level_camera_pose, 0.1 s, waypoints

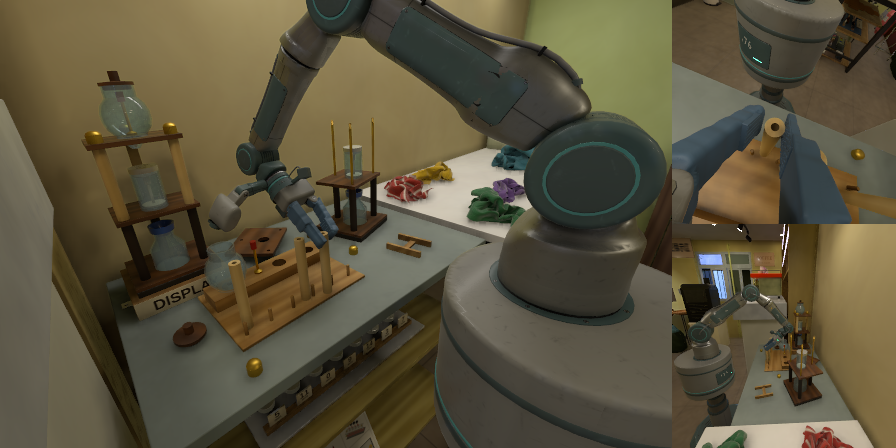R -49 301 594, 57 64 -51, -67 0 -75, 26. Base. Camera 453, -2 41 91, 100 6 0
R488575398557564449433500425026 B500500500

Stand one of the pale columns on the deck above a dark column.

R488575398557564449433500426010 B501500500
